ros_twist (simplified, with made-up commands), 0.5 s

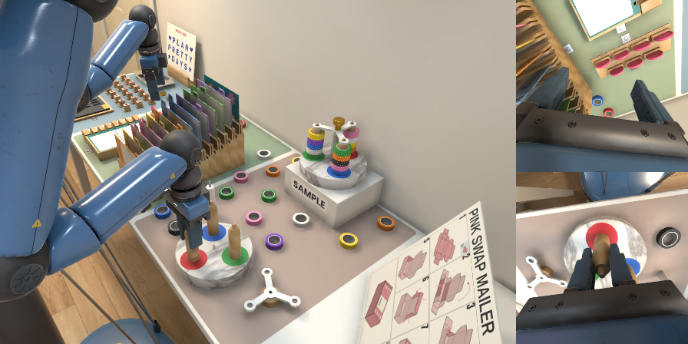R 212 -195 963, 0 0 -100, 12 99 0, 25. L 511 332 1049, 9 2 -100, 70 71 8, 94. Base. Camera -135 -709 1573, 60 55 -58, 68 -73 1

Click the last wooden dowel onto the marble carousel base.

right_twist: {linear: {x: -0.001, y: 0.000, z: -0.032}, angular: {x: 0.00, y: 0.00, z: 0.00}}
right_gripper: {position: 0.014}
left_twist: {linear: {x: 0.000, y: 0.000, z: 0.000}, angular: {x: 0.00, y: 0.00, z: 0.00}}
left_gripper: {position: 0.094}
cmd_vel: {linear: {x: 0.000, y: 0.000}, angular: {z: 0.000}}
